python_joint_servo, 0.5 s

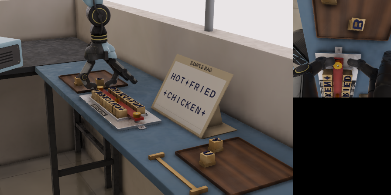R joints -3 42 -17 124 38 18 -13, 577 -101 35, 1 -1 -100, 85 -53 2, 33, tips 0 -32 159, 30 123 159, 0 25 160, -30 125 157. Torso joints 556. Camera -701 -1039 535, 82 47 -33, 50 -87 0
arm.servo_j([-0.060, 0.738, -0.293, 2.162, 0.665, 0.311, -0.234])
arm.gripper.move(0.033)
arm.move_thumb(0.000, -0.032, 0.159)
arm.move_index(0.030, 0.123, 0.159)
arm.move_middle(0.000, 0.025, 0.160)
arm.move_ring(-0.030, 0.125, 0.157)
torso.move(0.556)

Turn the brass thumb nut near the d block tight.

arm.servo_j([0.009, 0.704, -0.241, 2.245, 0.673, 0.241, -0.285])
arm.gripper.move(0.028)
arm.move_thumb(0.000, -0.027, 0.158)
arm.move_index(0.030, 0.126, 0.156)
arm.move_middle(0.000, 0.024, 0.160)
arm.move_ring(-0.030, 0.124, 0.157)
